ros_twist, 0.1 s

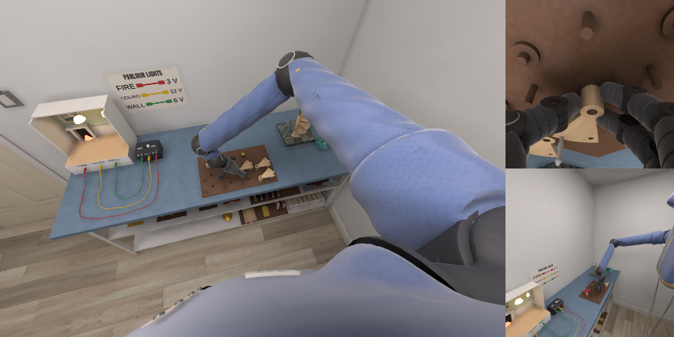R 751 -104 36, 29 -41 -87, 82 58 0, 16, tips 0 -20 177, 15 19 178, -15 18 178. Base. Head -14 54. Camera 129 -21 934, 56 -14 -82, -25 -97 0

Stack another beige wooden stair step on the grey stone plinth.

twist: {linear: {x: 0.000, y: 0.000, z: 0.000}, angular: {x: 0.00, y: 0.00, z: 0.00}}
gripper: {position: 0.000}
thumb: {thumb_x: 0.000, thumb_y: 0.034, thumb_z: -0.019}
index: {index_x: 0.000, index_y: -0.027, index_z: -0.019}
middle: {middle_x: 0.000, middle_y: -0.019, middle_z: -0.011}
cmd_vel: {linear: {x: 0.000, y: 0.000}, angular: {z: 0.00}}
head: {pan: 0.00, tilt: 0.00}
